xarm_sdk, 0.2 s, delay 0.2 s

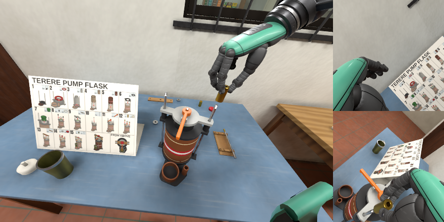R 380 -259 349, -1 3 -100, 30 95 2, 10, tips 15 33 124, 24 57 126, 6 59 125, -10 43 56, -22 42 51. L 431 370 471, 30 -21 -93, -76 54 -36, 96, tips 15 12 123, 21 -106 124, 4 -106 125, -13 -107 122, -28 -104 102. Base. Head -19 27. Camera 189 -30 471, 71 -29 -64, -31 -95 7
right.set_servo_cartesian([379.5, -258.7, 348.9, 178.6, -1.2, 162.4])
right.set_gripper_position(92)
right.move_thumb(15.0, 32.8, 124.0)
right.move_index(23.7, 57.2, 125.6)
right.move_middle(5.5, 59.1, 124.9)
right.move_ring(-10.3, 42.7, 56.1)
right.move_little(-21.9, 41.6, 51.0)
left.set_servo_cartesian([431.4, 370.1, 471.3, -158.9, 0.2, -125.3])
left.set_gripper_position(850)
left.move_thumb(15.1, 12.0, 123.1)
left.move_index(21.1, -105.7, 124.2)
left.move_middle(4.0, -106.2, 125.3)
left.move_ring(-12.5, -106.9, 121.5)
left.move_little(-28.1, -104.4, 102.2)
base.move(0.0, 0.0, 0.0)
head.move(-18.7, 27.2)

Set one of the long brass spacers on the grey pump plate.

right.set_servo_cartesian([379.6, -258.2, 336.7, 178.6, -1.8, 162.4])
right.set_gripper_position(0)
right.move_thumb(15.5, 47.7, 119.1)
right.move_index(21.9, 48.6, 122.5)
right.move_middle(5.5, 51.5, 121.3)
right.move_ring(-10.6, 42.1, 55.8)
right.move_little(-21.5, 41.5, 50.9)
left.set_servo_cartesian([431.4, 370.7, 471.1, -158.9, 0.2, -125.3])
